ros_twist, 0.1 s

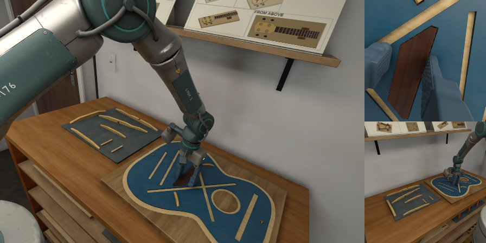R 567 -176 37, -3 9 -100, 7 99 8, 43. Base. Camera 88 -383 548, 79 39 -47, 51 -85 14

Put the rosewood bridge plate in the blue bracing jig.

twist: {linear: {x: -0.005, y: 0.003, z: 0.069}, angular: {x: 0.00, y: 0.00, z: 0.00}}
gripper: {position: 0.049}
cmd_vel: {linear: {x: 0.000, y: 0.000}, angular: {z: 0.00}}
